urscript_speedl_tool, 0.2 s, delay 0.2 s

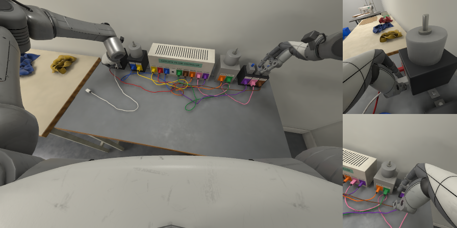R 393 343 410, -33 94 9, 26 0 96, 13, tips 15 30 134, 17 71 135, 7 47 80, -11 43 71. L -365 522 640, 5 92 38, 99 0 -14, 4, tips 16 -37 134, 17 -65 135, 7 -48 68, -11 -46 60. Base. Head 0 62. Camera 1389, 0 88 47, 100 0 0

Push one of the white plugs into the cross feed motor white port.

speedl(in_tool([0.000, 0.000, 0.000, 0.00, 0.00, 0.00]), a=5) # right
rq_move(223) # right
set_thumb([0.000, 0.000, 0.000]) # right
set_index([0.000, 0.000, 0.000]) # right
set_middle([0.000, 0.000, 0.000]) # right
set_ring([0.000, 0.000, 0.000]) # right
speedl(in_tool([0.000, 0.000, 0.000, 0.00, 0.00, 0.00]), a=5) # left
rq_move(232) # left
set_thumb([-0.005, 0.026, 0.002]) # left
set_index([-0.002, -0.026, 0.001]) # left
set_middle([0.000, -0.001, 0.005]) # left
set_ring([0.000, 0.003, 0.008]) # left
set_base([0.000, 0.000, 0.00])
set_head([0.00, 0.00])
